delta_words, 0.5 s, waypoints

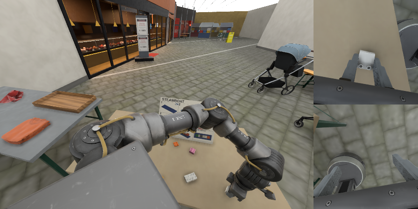R 584 531 -178, 0 100 0, 55 0 -83, 110. L 364 649 169, 0 100 0, -72 0 -69, 31. Base. Head 56 36. Camera 693, 0 59 81, 100 0 0

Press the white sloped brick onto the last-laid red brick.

R left 1 away 1 tipaway 0 L left 144 up 33 away 128 ccw 8 close 9 B500500500
